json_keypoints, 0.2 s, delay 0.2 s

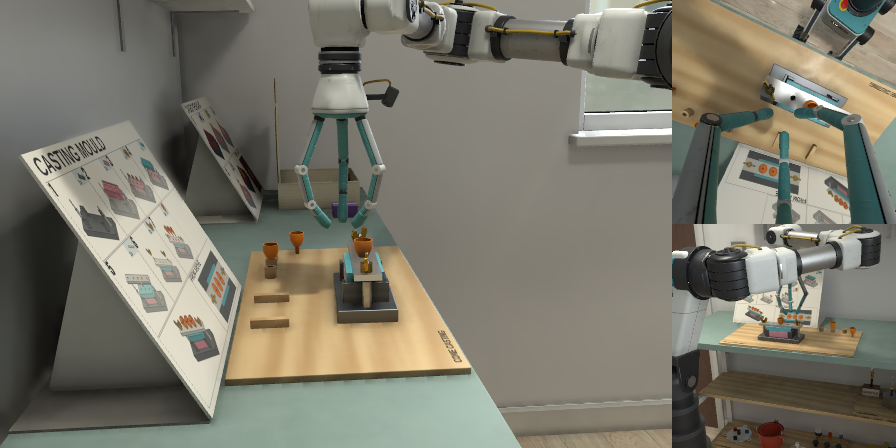R 536 -126 123, 1 2 -100, 0 100 2, 35, tips 0 -24 200, 21 12 199, -20 12 200. Base. Camera 473 851 334, 7 -97 -22, -100 -7 -2
{"arm": {"points": [534.3, -128.5, 242.8, 535.5, -153.9, 122.4, 535.5, -99.0, 123.3], "thumb": [0.0, -24.2, 199.6], "index": [20.5, 11.9, 199.4], "middle": [-20.3, 12.1, 199.9]}, "base": [0.0, 0.0, 0.000]}

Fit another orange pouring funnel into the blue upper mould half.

{"arm": {"points": [614.4, -208.4, 219.5, 615.0, -236.8, 99.3, 615.1, -178.4, 99.7], "thumb": [0.0, -25.5, 199.6], "index": [21.8, 13.0, 199.4], "middle": [-22.4, 13.1, 199.8]}, "base": [0.0, -0.1, 0.000]}
